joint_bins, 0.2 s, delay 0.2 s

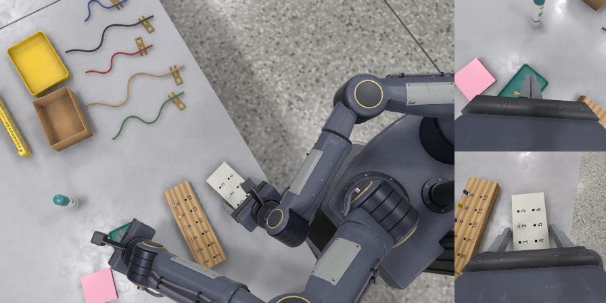R joints -52 103 70 57 61 -93 103, 293 379 16, 58 7 -81, 12 -99 0, 84. L joints -87 -37 -129 87 -38 28 165, 392 667 45, 49 20 -85, 37 -93 0, 0. Torso joints 459. Camera 207 480 999, 19 -15 -97, -64 -77 -1

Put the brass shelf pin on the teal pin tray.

128 126 129 129 129 126 128 207 128 128 128 128 128 128 128 0 128
